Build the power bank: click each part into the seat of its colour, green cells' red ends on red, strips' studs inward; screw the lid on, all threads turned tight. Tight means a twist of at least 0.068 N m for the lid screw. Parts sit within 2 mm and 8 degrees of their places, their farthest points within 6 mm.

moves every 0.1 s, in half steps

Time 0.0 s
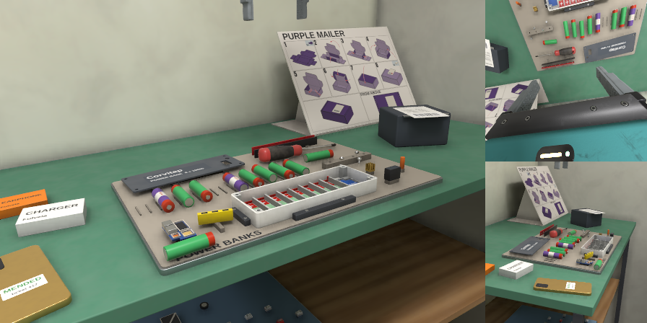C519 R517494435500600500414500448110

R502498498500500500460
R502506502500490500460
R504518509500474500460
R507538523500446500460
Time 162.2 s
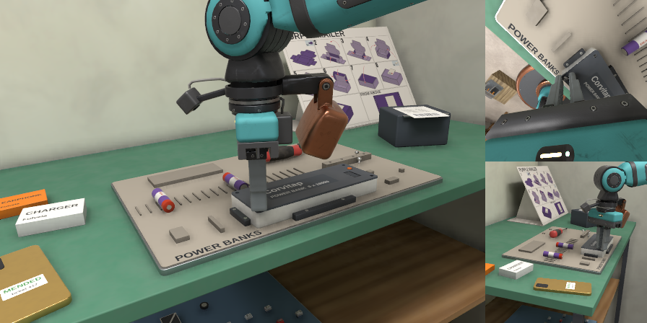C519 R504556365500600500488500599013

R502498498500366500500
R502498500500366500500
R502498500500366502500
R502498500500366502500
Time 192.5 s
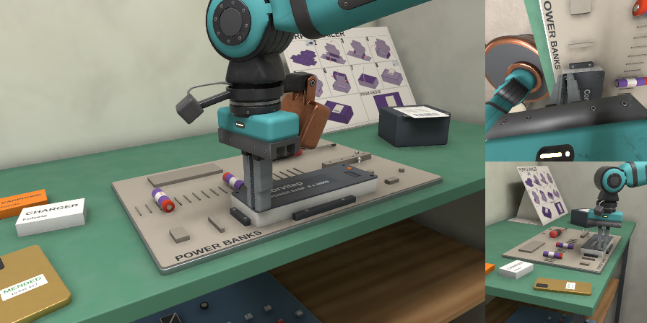C519 R504556365500600500441500581007

R502498500500546500500
R502498500500592500500
R500498500500628500500
R500498498500632500500
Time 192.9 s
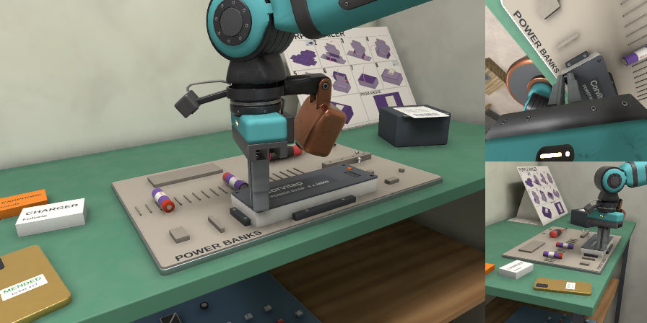C519 R504556365500600500491500600007

R500498500500600500500
R500498500500554500500
R502498500
hold
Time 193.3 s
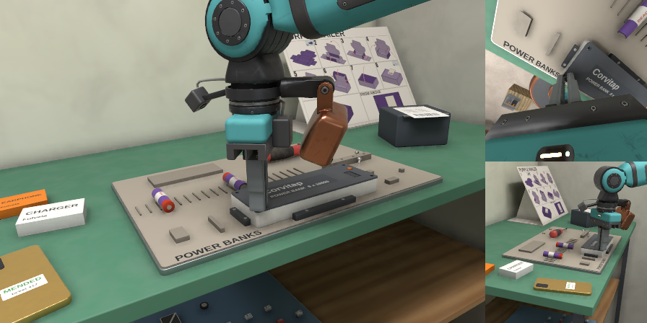C519 R504556365500600500524500597007

hold
R502498500500454500510
R502498500500408500506
R502498500500374500500
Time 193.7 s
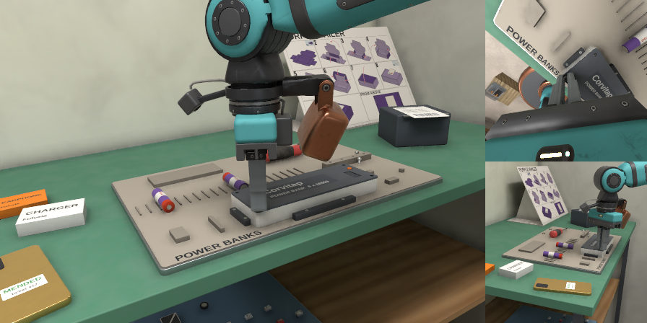C519 R504556365500600499492501600008

R502498500500366502500
R502498500500366502500
R502498500500368502500
R502498500502368500500
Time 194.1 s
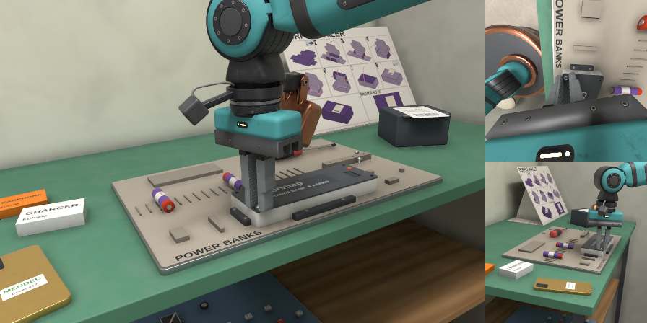C519 R504556365500600499422501563013

R502498498502368500500
R502498498500368500500
R502498498500366502500
R502498500500366502500
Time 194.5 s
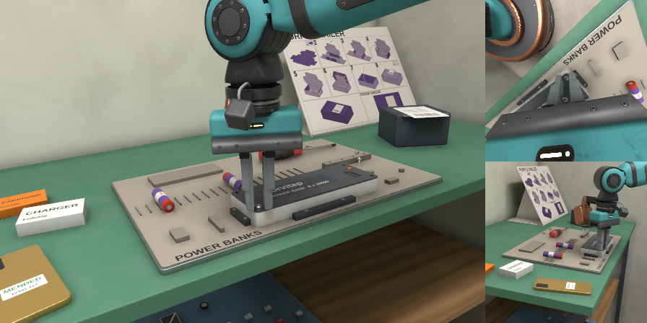C519 R504556365500600500401500487013

R502498500500366502500
R502498500500368500500
R500498498500368500500
R500498498500392500487
